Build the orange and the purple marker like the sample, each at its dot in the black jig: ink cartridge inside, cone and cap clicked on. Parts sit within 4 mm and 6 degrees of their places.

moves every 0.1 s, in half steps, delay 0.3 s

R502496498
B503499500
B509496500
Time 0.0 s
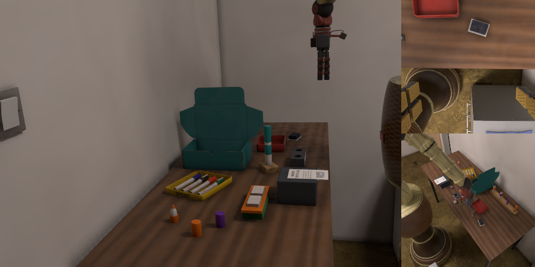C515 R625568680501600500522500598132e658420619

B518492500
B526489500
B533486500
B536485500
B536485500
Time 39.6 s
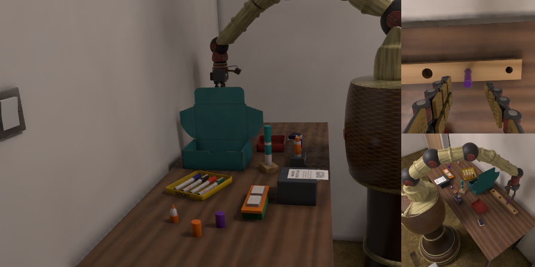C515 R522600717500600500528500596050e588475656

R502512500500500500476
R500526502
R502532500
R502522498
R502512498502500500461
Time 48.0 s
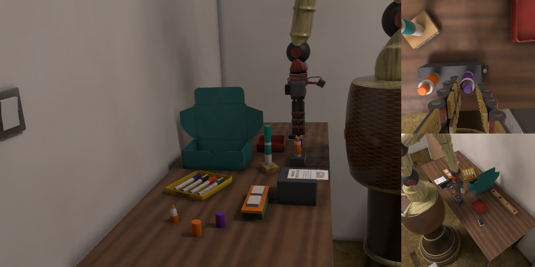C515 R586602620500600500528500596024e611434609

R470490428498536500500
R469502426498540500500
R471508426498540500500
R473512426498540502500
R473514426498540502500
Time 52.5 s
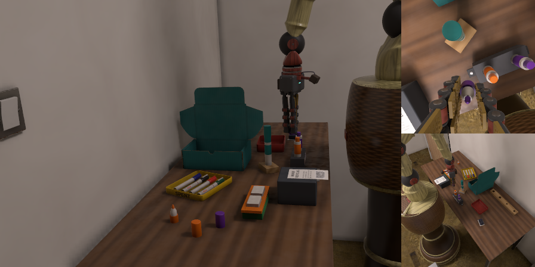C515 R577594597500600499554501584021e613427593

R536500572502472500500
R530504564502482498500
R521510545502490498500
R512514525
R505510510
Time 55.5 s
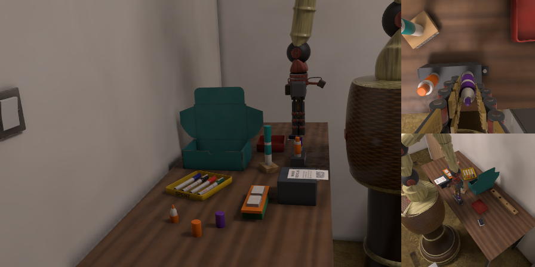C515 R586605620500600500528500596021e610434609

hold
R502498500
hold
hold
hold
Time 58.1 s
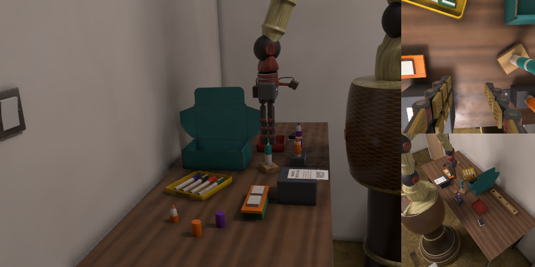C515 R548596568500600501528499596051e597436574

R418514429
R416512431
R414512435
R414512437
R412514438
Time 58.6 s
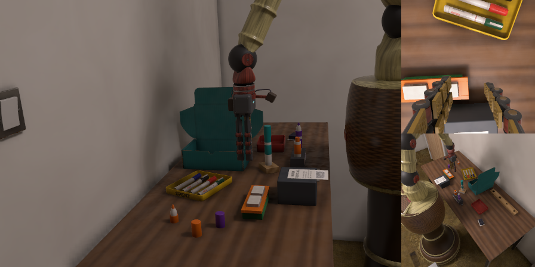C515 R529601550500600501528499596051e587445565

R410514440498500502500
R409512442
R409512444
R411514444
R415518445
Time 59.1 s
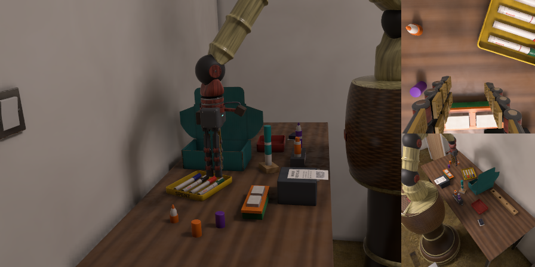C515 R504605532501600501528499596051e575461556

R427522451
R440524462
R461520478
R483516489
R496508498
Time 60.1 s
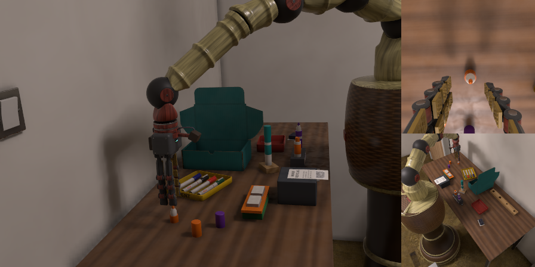C515 R475615514500600501528499596051e561493547

R499530512
R501548510
R502552504
R504548502
R504532500500500502470
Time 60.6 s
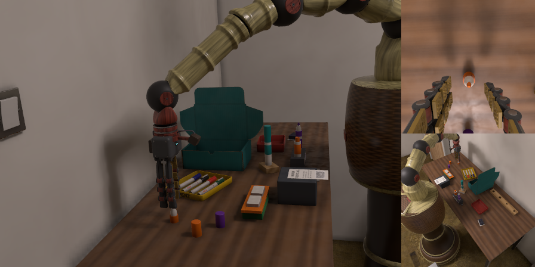C515 R474620515500600501528499596049e560499548

R504514502
R504504502
hold
hold
hold
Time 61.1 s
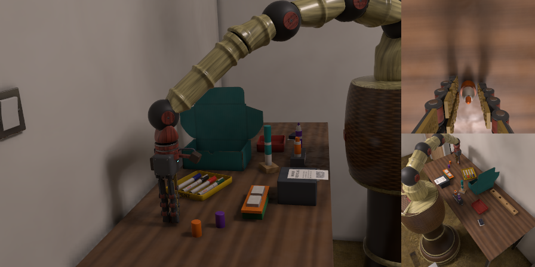C515 R474630515500600501528499596025e559506547

R506474502
R512452507
R527430522
R550428541
R567434556
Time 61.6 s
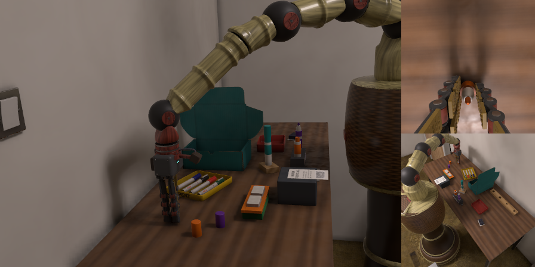C515 R475629515500600501528499596022e560504547

R578448565
R586464571
R588472572
R590476574
R590476574
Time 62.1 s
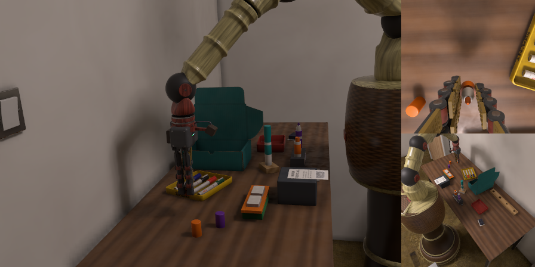C515 R488613526499600500528500596022e566477553

R590476574
R590478574
R588478574
R588478574
R588476574
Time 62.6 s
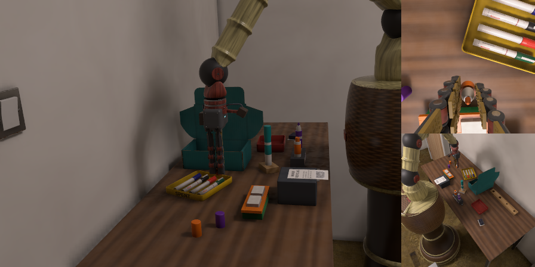C515 R513606547499600500528500596022e580454565

R590476574
R590478574
R590478574
R588478574
R587478576
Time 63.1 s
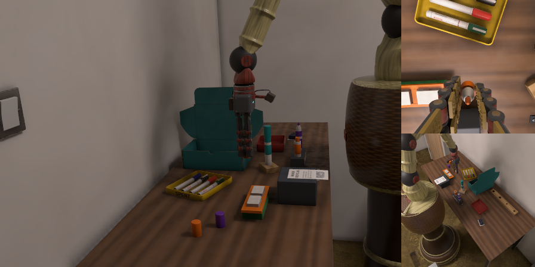C515 R534602564499600500528501596022e589443574

R587478576
R588478574
R588480574
R588482572
R578490565
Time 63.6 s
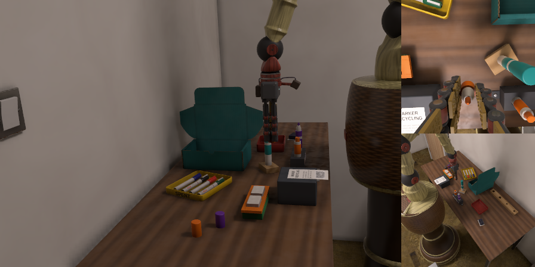C515 R560596585499600499528501596022e606431587

R565498556
R542506539
R525512522
R511510509
hold
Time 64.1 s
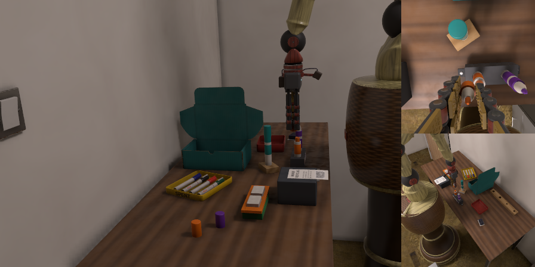C515 R580594601499600499528501596022e615427595

hold
hold
R502512504
R502526506
R502530506
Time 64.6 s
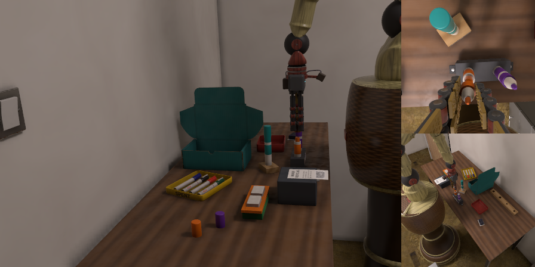C515 R581596603500600500528500596022e615428596

R500526504
R502524500
R504524500
R504524500
R504524502
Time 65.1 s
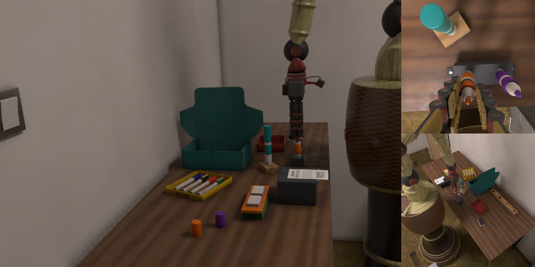C515 R581602603500600500528500596022e609432598

R504524502
R504522502
R504508502
R504494502
R504488502
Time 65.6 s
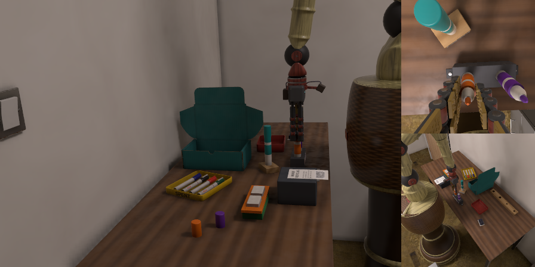C515 R581605603500600500528500596022e606435598

R504482500
hold
R504492500
hold
hold
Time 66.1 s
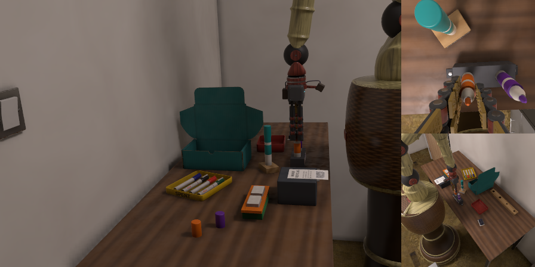C515 R581604603500600500528500596021e608434598

R502506502
R502514502500500500512
hold
hold
R504500502
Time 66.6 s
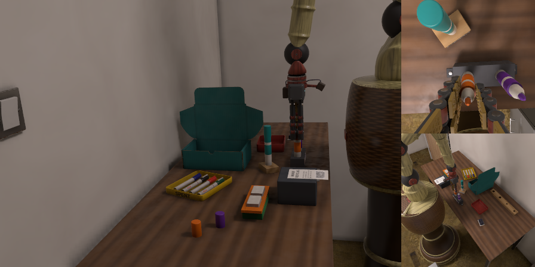C515 R581604603500600500528500596021e607434598

hold
hold
hold
hold
hold
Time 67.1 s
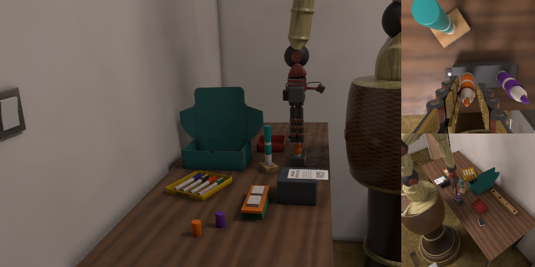C515 R581606603500600500528500596030e606435598

hold
R502476500500500500517
R502454500
R502434500
R502428498
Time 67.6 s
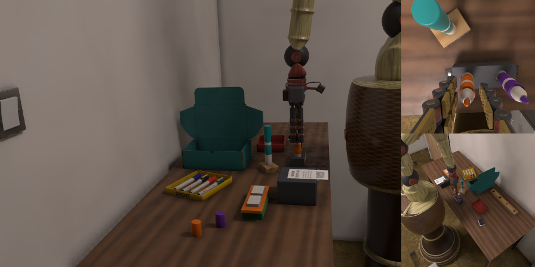C515 R581604603500600500528500596034e607434598

R491434487
R478450471500498500500
R461472447500496500500
R446492429498494500500
R439506416498492500500
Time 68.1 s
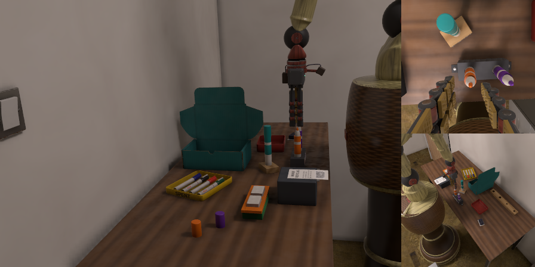C515 R580589601500600500528500596045e618424595

R437514414498492500500
R441520414498494500500
R441522414498494500500
R441522414498492502500
R439522414498492502500
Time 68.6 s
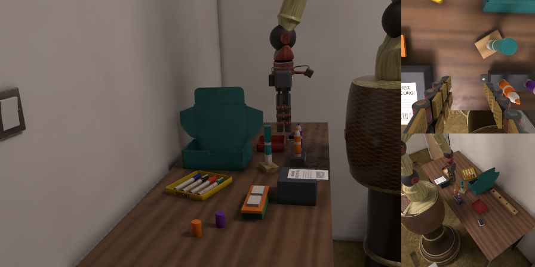C515 R563590579501600501522499598051e609427582

R439524416498494502500
R437524416498494502500
R439524416496492502500
R439522414496492502500
R439522416498492502500
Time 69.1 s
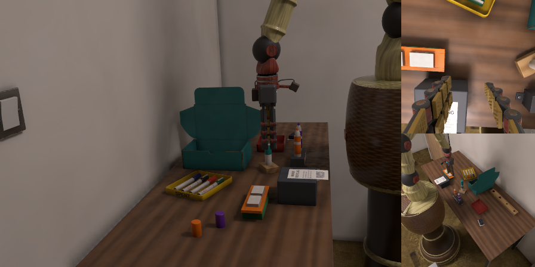C515 R548596559501600502517498599051e599435572

R439522416498492502500
R439522416498494502500
R439522416498494502500
R439522416498492502500
R441522416498492502500
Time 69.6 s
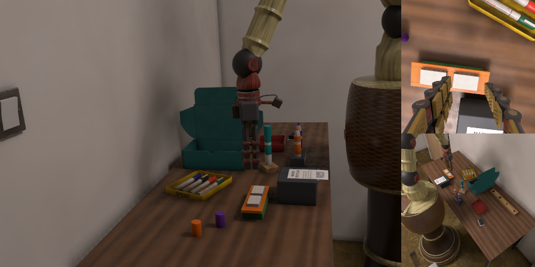C515 R531603536500600501510499600051e588447559

R441524418498494502500
R443526420498494502500
R452528433
R463528448
R478524469
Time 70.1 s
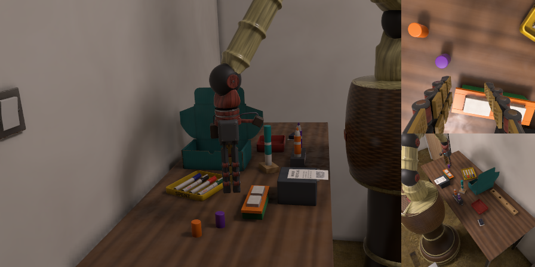C515 R512611511500600501503499600051e578466544

R489518483
R498508496
hold
R502498502
hold
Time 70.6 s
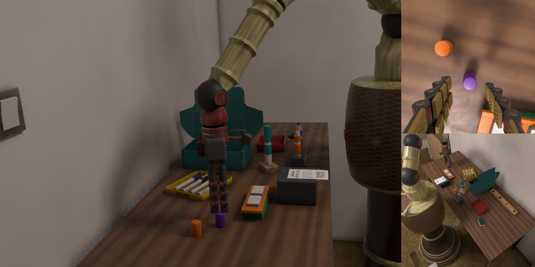C515 R506618503500600501502499600051e574475539

R502502502500500500486
R502518506
R501538508
R502546506
R502542504500500500465
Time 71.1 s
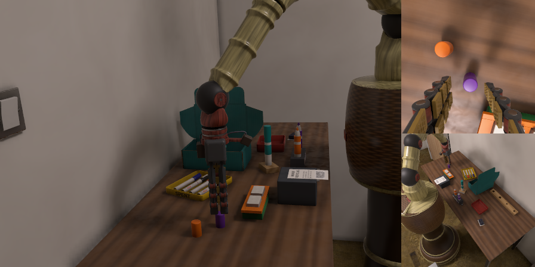C515 R506620503500600500502500600050e574477539

R502524502
hold
hold
R504496502
hold
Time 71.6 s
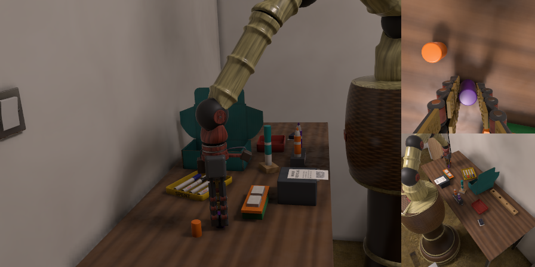C515 R506629504501600501502499600024e571484538

hold
hold
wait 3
R504474502
R506452506
R511426517
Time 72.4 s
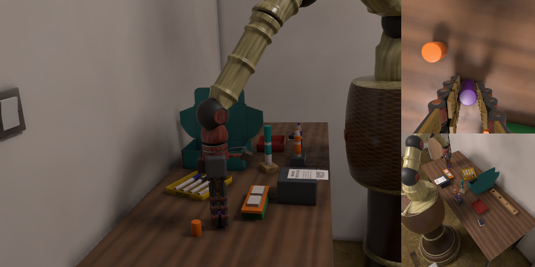C515 R506629504500600501502499600023e571484538

R524418534
R537418552500502500500
R550430571500504500500
R557448582500506498500
R561460588500506498500
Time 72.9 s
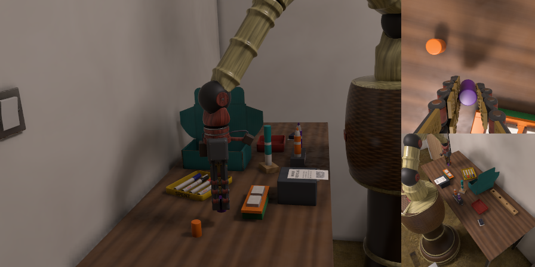C515 R509614508499600500502500600023e577467544

R563470590502506498500
R562472592502508498500
R564476592502508498500
R562476592502506498500
R562476592502506498500
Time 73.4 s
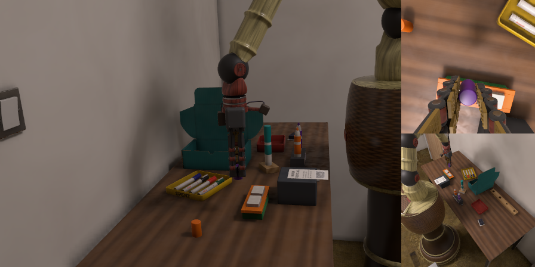C515 R523603528499600499507501600023e585452554

R564474592502506498500
R564476592502506500500
R564476592502508500500
R562476592500508498500
R562474592500506498500
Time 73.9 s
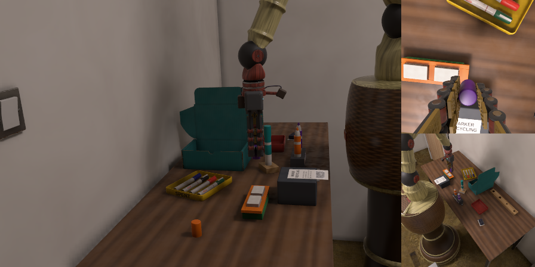C515 R541597554500600500514500599023e596437570

R564476592502506498500
R562476592502508500500
R562476592502508500500
R564476592502506498500
R564476592502506498500
